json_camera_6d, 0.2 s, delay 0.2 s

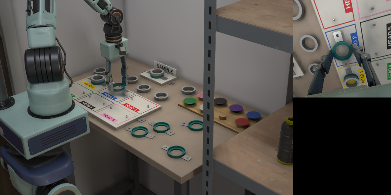R -116 -58 1884, 5 88 46, -75 34 -57, 59. Base. Camera 876, -5 -88 -47
{"arm": {"position": [-0.116, -0.058, 1.884], "rotation": [0.661, 0.319, -0.679, -0.749, 0.343, -0.568], "gripper": 0.059}, "base": [0.000, 0.000, 0.000]}

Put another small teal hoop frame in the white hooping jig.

{"arm": {"position": [-0.116, -0.047, 1.891], "rotation": [0.661, 0.319, -0.679, -0.748, 0.343, -0.568], "gripper": 0.055}, "base": [0.000, 0.000, 0.000]}
